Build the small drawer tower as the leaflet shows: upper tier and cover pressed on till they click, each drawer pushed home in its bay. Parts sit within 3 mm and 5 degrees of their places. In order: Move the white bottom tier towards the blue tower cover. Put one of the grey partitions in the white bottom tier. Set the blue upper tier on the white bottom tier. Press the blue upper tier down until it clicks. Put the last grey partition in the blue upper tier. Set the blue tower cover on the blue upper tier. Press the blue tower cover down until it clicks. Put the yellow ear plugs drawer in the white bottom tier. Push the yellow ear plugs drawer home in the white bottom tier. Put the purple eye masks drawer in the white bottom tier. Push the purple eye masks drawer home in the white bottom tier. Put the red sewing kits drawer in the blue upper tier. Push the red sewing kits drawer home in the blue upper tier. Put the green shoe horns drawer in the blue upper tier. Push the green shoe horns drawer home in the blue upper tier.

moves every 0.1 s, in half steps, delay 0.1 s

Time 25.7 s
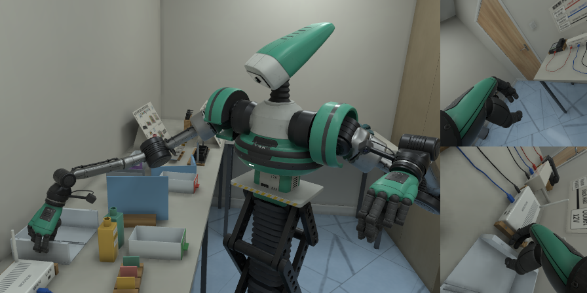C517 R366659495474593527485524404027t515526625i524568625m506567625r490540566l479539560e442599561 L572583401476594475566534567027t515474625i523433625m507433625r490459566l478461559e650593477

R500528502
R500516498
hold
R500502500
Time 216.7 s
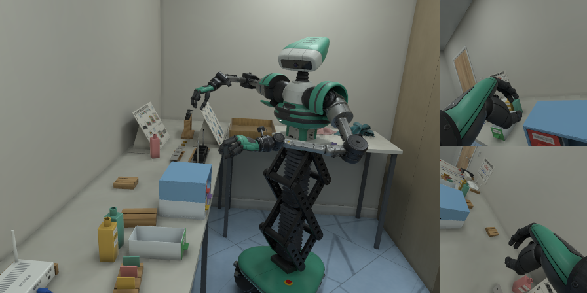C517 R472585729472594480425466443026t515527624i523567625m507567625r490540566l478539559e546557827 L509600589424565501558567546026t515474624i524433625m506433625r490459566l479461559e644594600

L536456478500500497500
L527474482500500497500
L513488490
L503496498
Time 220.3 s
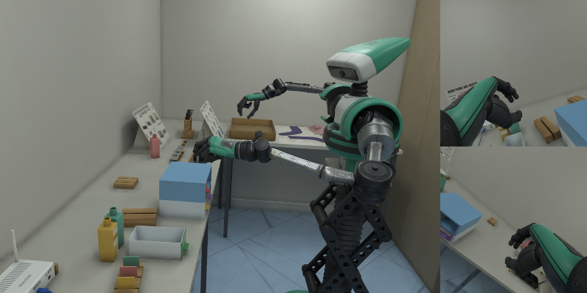C517 R534584682466594499406466497026t515527624i523567625m507567625r490540566l478539559e650557720 L486594540439566544575566504026t515474624i524433625m506433625r490459566l479461559e604586473

B500516489
B500510493
B500505497
hold
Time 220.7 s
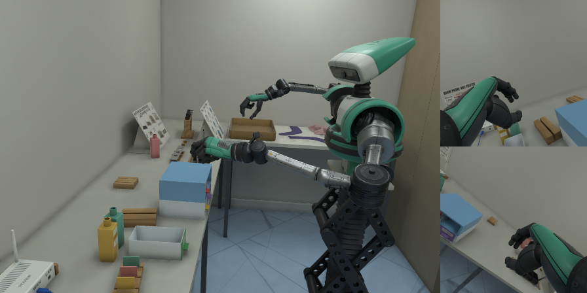C517 R535584679466594500406466499026t515527624i523567625m507567625r490540566l478539559e653557715 L484594538440566545575566502026t515474624i524433625m506433625r490459566l479461559e600586469

hold
hold
hold
hold
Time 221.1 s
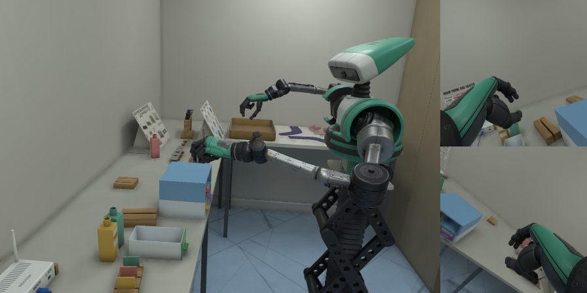C517 R535585680466594500406466499026t515527624i523567625m507567625r490540566l478539559e653557715 L484594539440566545575566502026t515474624i524433625m506433625r490459566l479461559e600586469

L498512491
L495524482
L487540467497498497500
L480550453493498494500
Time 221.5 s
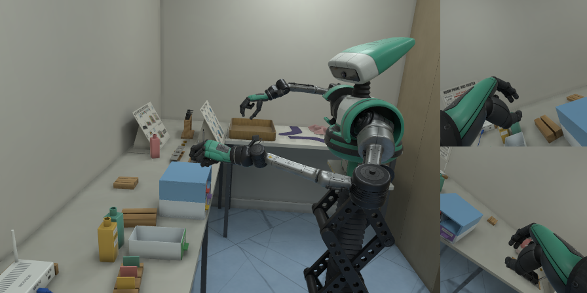C517 R535585679466594500406466499026t515527624i523567625m507567625r490540566l478539559e653557715 L483599535441567544576566501026t515474624i524433625m506433625r490459566l479461559e601586469

L474556445488496490500
L470560446484492485500
L473568455480490482500
L478576467477490479500
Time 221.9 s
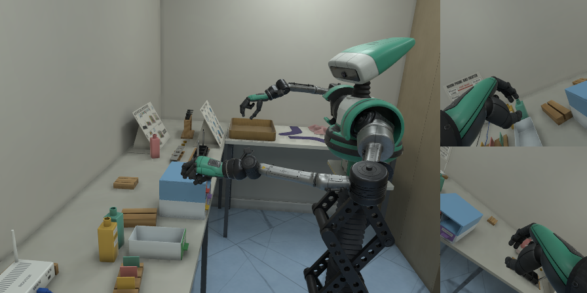C517 R535584679466594500406466499026t515527624i523567625m507567625r490540566l478539559e653557715 L477615522447579531583556498026t515474624i524433625m506433625r490459566l479461559e598584469

L484584477478490477500
L485588485478490477500
L490590491477490479500
L493584496479490479500
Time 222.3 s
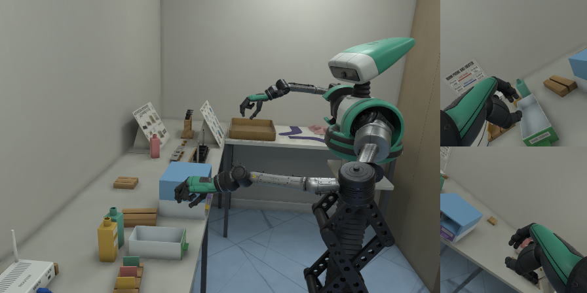C517 R535585679466594500406466499026t515527624i523567625m507567625r490540566l478539559e653557715 L474632519458589516590543495026t515474624i524433625m506433625r490459566l479461559e592588474

L496576499483492480500e474520526
L498564501486492483500e474516524
L498548501489494488500
L498532501492496491500
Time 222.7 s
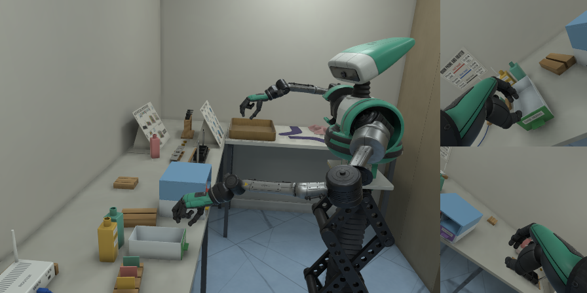C517 R535585679466594500406466499026t515527624i523567625m507567625r490540566l478539559e653558715 L474647518469595503595531496026t515474624i524433625m506433625r490459566l479461559e587592479

L500516500
hold
hold
hold
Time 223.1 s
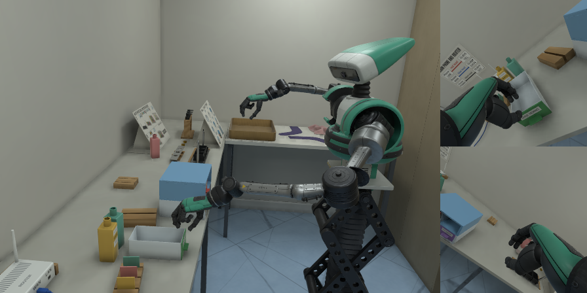C517 R535584679466594500406466499026t515527624i523567625m507567625r490540566l478539559e653558715 L474649518471596501596529497026t515474624i524433625m506433625r490459566l479461559e586593480

L499510502
L497522503500502500500
L496538505
L498550508
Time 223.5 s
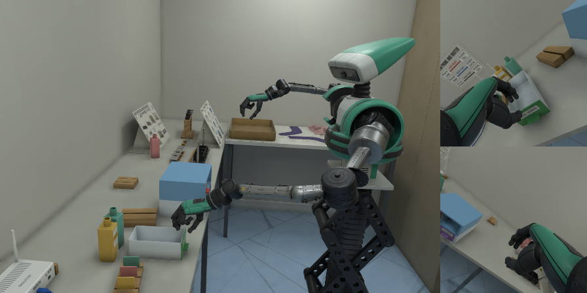C517 R535585679466594500406466499026t515527624i523567625m507567625r490540566l478539559e653558715 L473654519471596502596529496026t515474624i524433625m506433625r490459566l479461559e586595482

L498554506
L499550502
L500534500
L502520501
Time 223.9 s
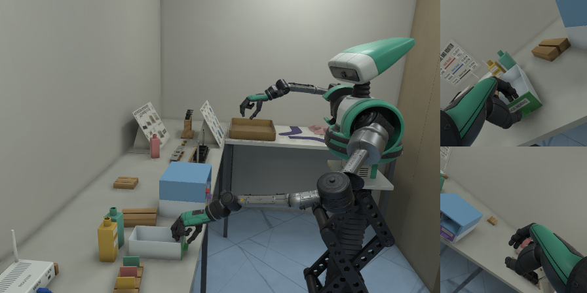C517 R535585679466594500406466499026t515527624i523567625m507567625r490540566l478539559e653558715 L473664519471596502596529496026t515474624i524433625m506433625r490459566l479461559e585599486

L500508500
hold
hold
Lt500498500i500503500m500503500
Lt500496500i500505500m500505500
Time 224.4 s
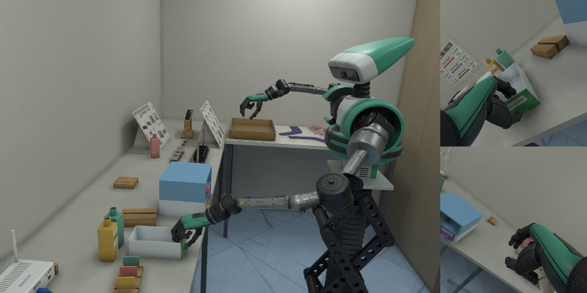C517 R535585679466594500406466499026t515527624i523567625m507567625r490540566l478539559e653558715 L473665520471596502595530496025t515473624i524433625m506434625r490459566l479461559e585600486

Lt500496500i500505500m500505500
Lt500496500i500505500m500505500
Lt500497500i500505500m500505500
Lt500496500i500505500m500505500
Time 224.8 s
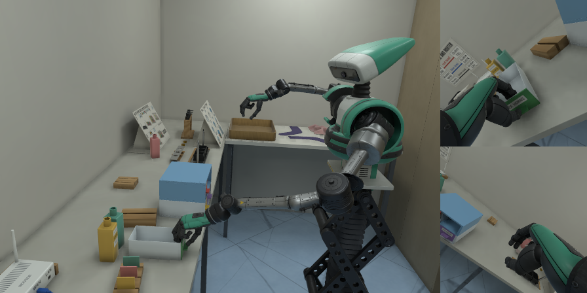C517 R535585679466594500406466499026t515527624i523567625m507567625r490540566l478539559e653558715 L473665520471596502595530496012t515468624i524441626m506441625r490459566l479461559e585600486

Lt500497500i500505500m500505500
Lt500496500i500506500m500505500
Lt500496500i500506500m500505500
Lt500496501m500505500
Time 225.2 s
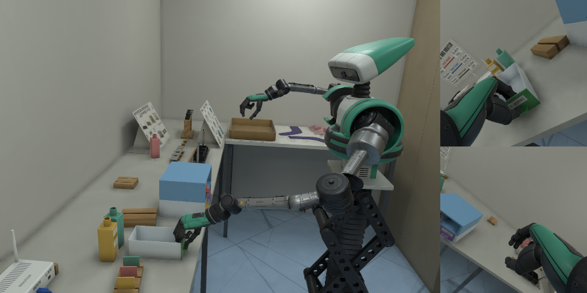C517 R535585679466594500406466499026t515527624i523567625m507567625r490540566l478539559e653558715 L473665519471596502595530496002t515464624i524447626m506447626r490459566l479461559e585600486

Lt500496500
Lt500496498i499504498m500502498
Lt501488495i498507497m499506496r500500498l500500498
Lt502481492i497510496m499509495r500500497
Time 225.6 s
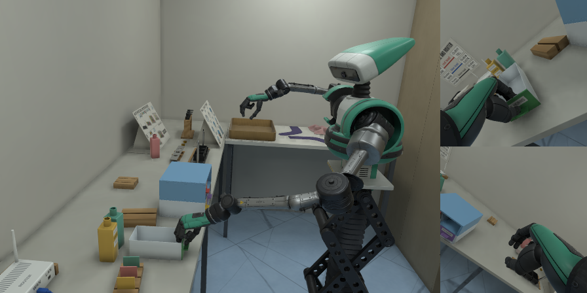C517 R535585679466594500406466499026t515527624i523567625m507567625r490540566l478539559e653558715 L473665519471596502595529496000t515463624i524449625m506448625r490459566l479461559e585600486

Lt502480492i497510496m499509495r500500497l501500497
Lm499509495r500500497
L500494500r500500497l501500498
L500486500i498510496r500500497l500500498
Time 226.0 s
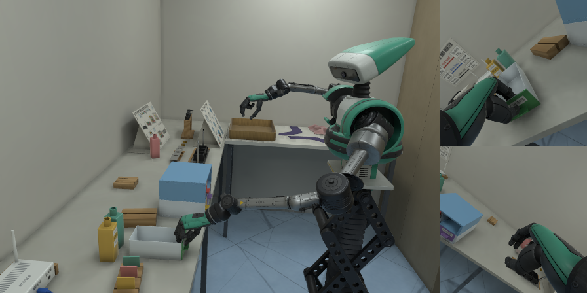C517 R535585679466594500406466499026t515527624i523567625m507567625r490540566l478539559e653558715 L473665520471596502596529496000t515462624i523449625m506449625r490460562l479461556e585600486

L500468500r500500497l500500498
L502450501500502500500
L505430504r500499497l500499498
L509418511e506462473
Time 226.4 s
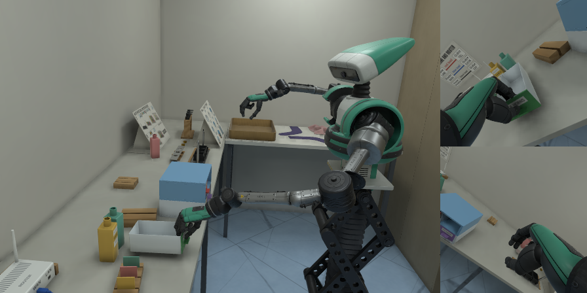C517 R535585679466594500406466499026t515527624i523567625m507567625r490540566l478539559e653558715 L474653520471596502596529495000t515462624i524449625m506448625r490459558l479460553e586596482

L517412520499502502500
L527416529500504500500r500499499l500499499
L536422540
L544428550500504500500
